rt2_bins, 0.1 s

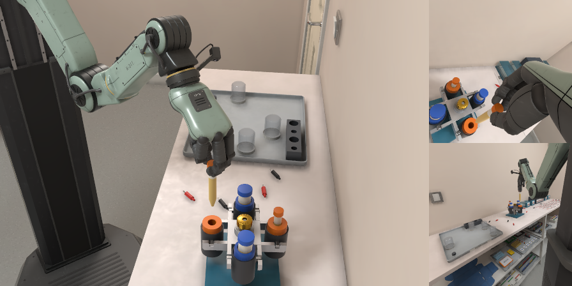R 694 166 303, 0 0 -100, 100 -2 0, 13, tips 20 38 148, 31 71 150, 8 70 150, -13 51 67. Base. Camera 1317 -233 883, -68 44 -58, 54 84 0

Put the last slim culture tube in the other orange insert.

0 128 128 121 128 128 128 255 128 128 128 128 128 128 128 128 128 128 128 128 128 128 128
